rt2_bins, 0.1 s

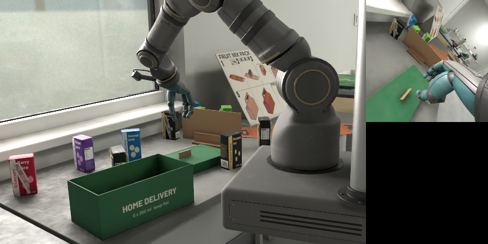R 438 -235 149, -1 -1 -100, -30 -95 1, 34, tips 13 16 104, 18 63 105, 4 63 105. Base. Camera -62 855 408, 40 -89 -23, -91 -40 -4

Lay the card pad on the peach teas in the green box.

0 127 107 129 128 129 130 147 128 128 128 128 128 128 128 128 128 128 128 128
